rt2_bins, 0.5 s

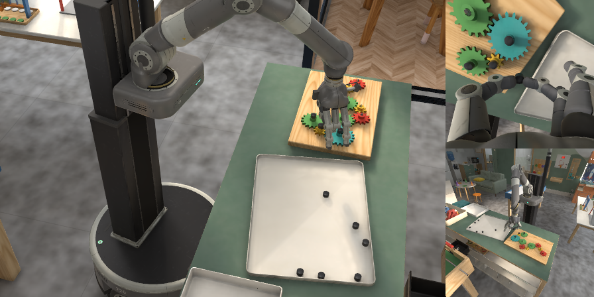R 594 225 107, 3 -3 -100, 65 -76 4, 12, tips 0 -19 158, 30 95 176, 0 16 160, -30 95 176. Base. Camera 950 -1252 1350, -34 66 -67, 89 46 0

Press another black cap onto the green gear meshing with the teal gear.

0 139 219 120 129 129 138 255 128 128 128 128 128 128 128 128 128 128 128 128 128 128 128
